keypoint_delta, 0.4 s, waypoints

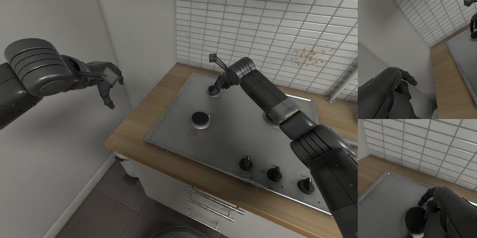R 161 453 601, -37 91 17, 41 0 91, 42, tips 15 8 119, 15 86 120, 6 44 71, -10 40 63, -22 40 57. L -190 302 383, 3 97 24, -14 24 -96, 52, tips 15 -1 125, 15 -93 125, 6 -43 74, -10 -40 66, -22 -39 60. Base. Head 0 45. Camera 655, 0 74 67, 100 0 0

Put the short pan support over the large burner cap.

R500495500497501496501501504t500499500i500499500m500500503r500500503l500500502 L500500500t500500500i500501500m500500500r500500500l500500500 B500500500
